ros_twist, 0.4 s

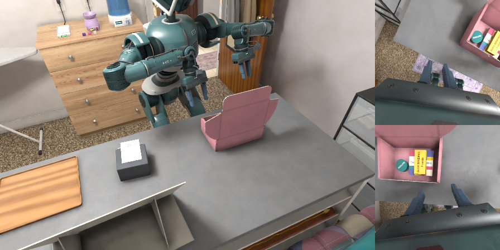R 393 -121 162, 37 0 -93, 1 -100 0, 66. L 373 199 161, 37 0 -93, 0 -100 0, 26. Base. Camera 1087 -673 805, -61 43 -66, 60 80 -3

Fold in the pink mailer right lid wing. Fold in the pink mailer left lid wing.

right_twist: {linear: {x: 0.000, y: 0.000, z: 0.000}, angular: {x: 0.00, y: 0.00, z: 0.00}}
right_gripper: {position: 0.066}
left_twist: {linear: {x: 0.000, y: 0.000, z: 0.000}, angular: {x: 0.00, y: 0.00, z: 0.00}}
left_gripper: {position: 0.026}
cmd_vel: {linear: {x: 0.044, y: 0.114}, angular: {z: -0.329}}
